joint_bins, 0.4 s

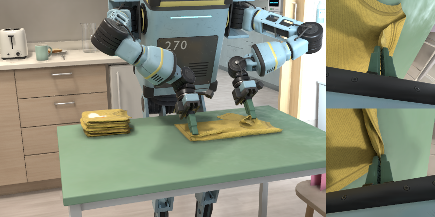R joints 107 23 -126 119 -153 75 29, 463 -106 27, 63 -2 -77, 77 1 63, 3. L joints 97 36 -116 131 19 -85 20, 413 139 44, 63 0 -77, 77 0 63, 4. Torso joints 454. Base. Camera 1698 -567 469, -93 26 -26, 28 96 -2

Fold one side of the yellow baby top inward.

124 126 125 129 114 135 135 0 119 125 120 126 106 123 136 14 128 128 128 128
